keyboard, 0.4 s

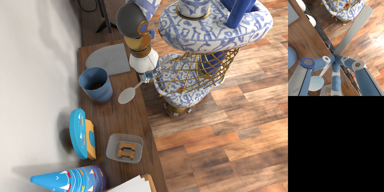R -1 469 365, 13 98 14, 68 1 -73, 0, tips 0 -11 145, 4 4 146, -6 4 146. Camera 633, -3 86 51, 100 4 0

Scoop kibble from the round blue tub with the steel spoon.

> a1 r29 s19 i4 e15 l6 z37
